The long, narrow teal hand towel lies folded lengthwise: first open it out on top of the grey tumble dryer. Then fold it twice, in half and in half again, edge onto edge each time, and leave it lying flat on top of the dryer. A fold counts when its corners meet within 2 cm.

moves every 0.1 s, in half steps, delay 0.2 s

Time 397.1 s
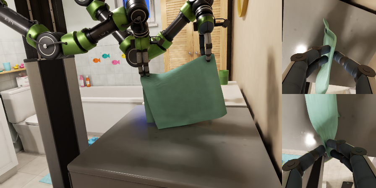C515 R501529447500600501485500401003t500486645i512504646m488509645e416495447 L561518439503600491485492402004t500515645i512495646m488492646e495513487

hold
hold
hold
hold
hold
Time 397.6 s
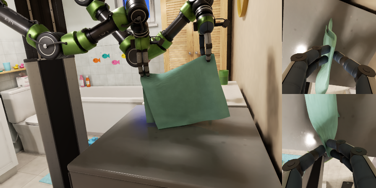C515 R501529447500600501485500401003t500486645i512504646m488509645e416495447 L561518439503600491485492402004t500515645i512495646m488492646e495513487

hold
hold
hold
hold
hold
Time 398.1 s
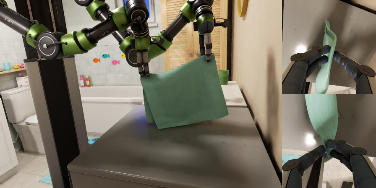C515 R501529447500600501485500401003t500486645i512504646m488509645e416495447 L561518439503600491485492402004t500515645i512495646m488492646e495513487

hold
hold
hold
hold
hold
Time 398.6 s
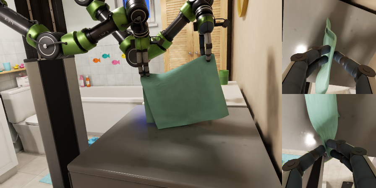C515 R501529447500600501485500401003t500486645i512504646m488509645e416495447 L561518439503600491485492402004t500515645i512495646m488492646e495513487

hold
hold
hold
hold
hold
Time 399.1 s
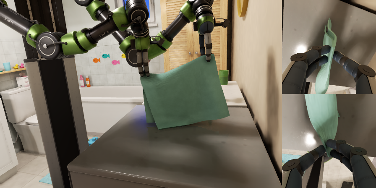C515 R501529447500600501485500401003t500486645i512504646m488509645e416495447 L561518439503600491485492402004t500515645i512495646m488492646e495513487

hold
hold
hold
hold
R494514474 L492502474508500500500
R491532448 L485508448518500498500
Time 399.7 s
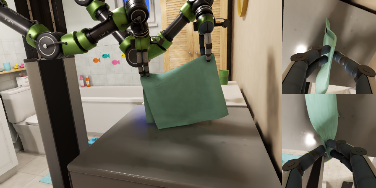C515 R501529447500600501485500401003t500486645i512504646m488509645e416495447 L561518439503600491485492402004t500515645i512495646m488492646e495513487

R491548436 L483514434518500502500
R491554440 L483518440514500506500
R494556462 L488524462506498508500
R498554482 L492526482
R498538498
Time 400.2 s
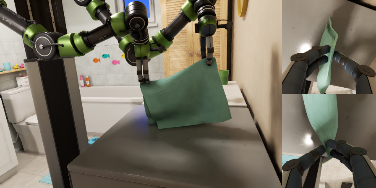C515 R501536438500600501485501401003t500486645i512504646m488509645e415495443 L559521430501600500485500401004t500515645i512495646m488492646e495511482

R498522502 L496510502
hold
hold
hold
hold
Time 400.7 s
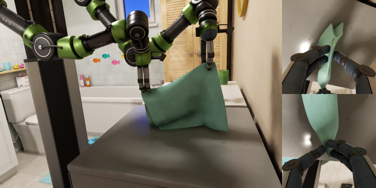C515 R501542437500600500485500401003t500486645i512504646m488509646e415496442 L558524429500600500486500401004t500515645i512495646m488492646e494512481

hold
hold
hold
hold
hold
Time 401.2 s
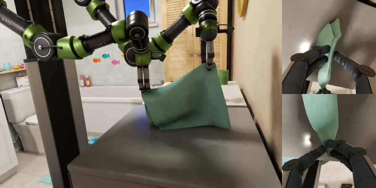C515 R501542437500600501485500401003t500486645i512504646m488509646e415496442 L558524428500600500486500401004t500515645i512495646m488492646e494512481

hold
hold
hold
hold
hold
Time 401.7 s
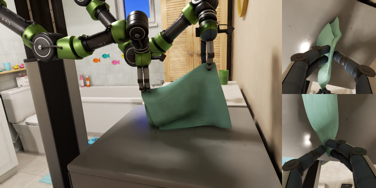C515 R501542437500600501485501401003t500486645i512504646m488509646e415496442 L558524428500600500486500401004t500515645i512495646m488492646e494512481

hold
hold
hold
hold
hold
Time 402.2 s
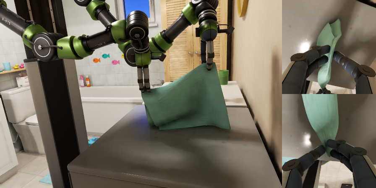C515 R501542437500600501485501401003t500486645i512504646m488509646e415496442 L558524428500600500486500401004t500515645i512495646m488492646e494512481

hold
R494502502 L498512500
R494508502 L500528500
R492514502 L502542500
R492516502 L500548502
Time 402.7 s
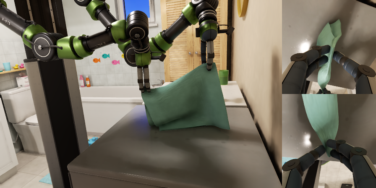C515 R501542437500600501485501401003t500486645i512504646m488509646e415496442 L558525428500600500486500401004t500515645i512495646m488492646e494512481

R492516502 L498550502
R490516502 L496548502
R488516502 L494548502
R486518502 L492548502
R486518502 L490548502
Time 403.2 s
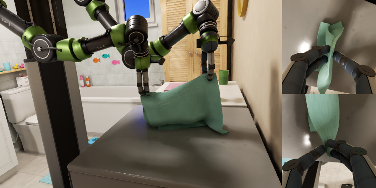C515 R500546437500600501485501401003t500486645i512504646m488509646e414497442 L559535428500600500486500401004t500515645i512495646m488492646e492514482

R486518502 L488546502
R488512502 L490534502
hold
hold
hold
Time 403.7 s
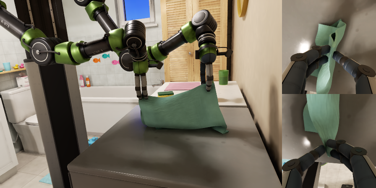C515 R498549437500600501485501401003t500486645i512504646m488509646e412499443 L557544429500600500486500401004t500515645i512495646m488492646e488517484

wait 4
R496498500 L496498500
hold
hold
R488472482500504494500 L488476480500502500500
R480444466502508488500 L480452462500504500500
R472420452504512482500 L473434442
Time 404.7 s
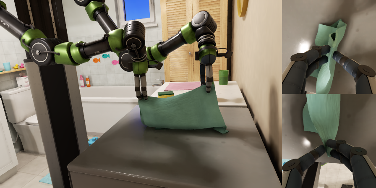C515 R498549437500600501485501401003t500486645i512504646m488509646e411500443 L557544428500600500486500401004t500515645i512495646m488492646e488517484

R467412446506512482500 L469428436500506500500
R465412442506514482500 L467428430
R465414440506514484500 L465428428500506500500
R465420436504516484500 L465432424500506500500
R463428432502516486500 L463438420500506500500
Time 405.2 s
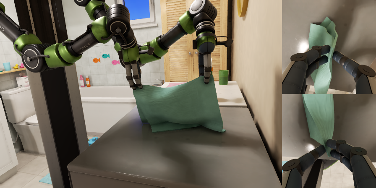C515 R493535428511599503478505403003t500486645i512504646m488509645e405505439 L552533417500600500482500402004t500515645i512495646m488492646e490514478

R463440430502516488500 L461448418500506500500
R463452432500516492500 L461456418498506500500
R463462432500516494500 L461462420498506500500
R463466434498516496500 L461466422498506500500
R465470434498516496500 L463468422500506500500
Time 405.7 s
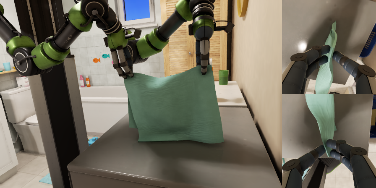C515 R487523415520598503468509406003t500486645i512504646m488509645e400507433 L546522402500600500478500402004t500515645i512495646m488492646e491508468

R465472434498516496500 L461472422500506500500
R465476434498516494500 L461474420498508498500
R463478434498518494500 L461478420
R463480434496518494500 L461480420498506498500
R463484434496518496500 L461482418500506500500
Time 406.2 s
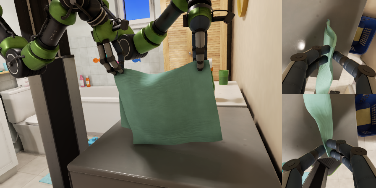C515 R480517401523597499458509409003t500486645i512504646m488509645e397507427 L539517386500600500474500403004t500515645i512495646m488492646e491502459

R463488432496516496500 L461486418500506500500
R465492434496516496500 L463488422500506500500
R474494452498512496500 L471492444
L482494468
L492496490498502500500
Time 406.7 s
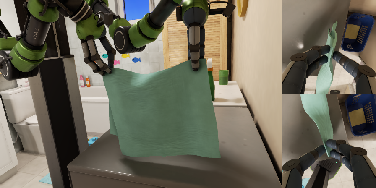C515 R474515388526597494449509415003t500486644i512504646m488509645e393508423 L532514370500600500470500404004t500515645i512495646m488492646e489496450

hold
hold
hold
hold
L496498500
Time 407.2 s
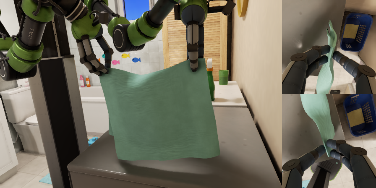C515 R473515386526596493447509416003t500486644i512504646m488509645e392508422 L531514368500600500469500405004t500515645i512495646m488492646e488494448

hold
hold
hold
hold
hold
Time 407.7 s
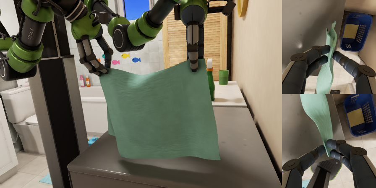C515 R473515386526596494447509416003t500486644i512504646m488509645e392508422 L531514367500600500469500405004t500515645i512495646m488492646e488494448

hold
hold
hold
hold
hold
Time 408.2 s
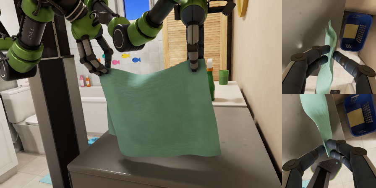C515 R473515386526596494447509416003t500486644i512504646m488509645e392508422 L531514367500600500469500405004t500515645i512495646m488492646e488494448

hold
hold
hold
hold
hold
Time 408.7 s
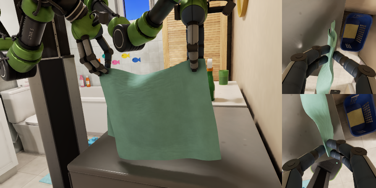C515 R473515386526596494447509416003t500486644i512504646m488509645e392508422 L531514367500600500469500405004t500515645i512495646m488492646e488494448

R510514538512498510500 L508512540
R523530576520498520500 L521530580
R535546612512498530500 L533548614
R541558630496496534500 L537560628
R541568632492492534500 L537570630
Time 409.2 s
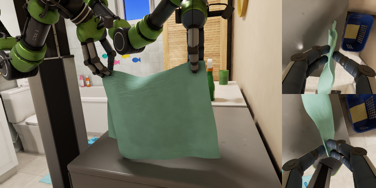C515 R475518392521598500447511416003t500486645i512504646m488509645e393508422 L533517374500600500469500405004t500515645i512495646m488492646e489496450

R539578628498490530500 L535578628502500500500
R535584620504486520500 L533586622
R531592614504484510500 L531592614
R529598610498482504500 L529598610498500500500
R529606608494482502500 L529604608492500502500
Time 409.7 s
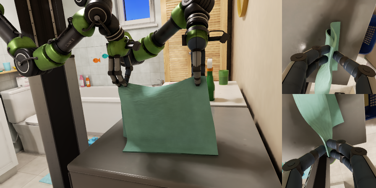C515 R483532416501600500451500413003t500486644i512504646m488509645e400508434 L541532398500600500469500405004t500515645i512495646m488492646e487510466

R529612606488480504500 L529610606488500504500
R527616602484480504500 L529614604484500504500
R525618596480480506500 L527618596482500506500
R523618588480482508500 L523618588480500506500
R521608578480486506500 L521610578478500506500
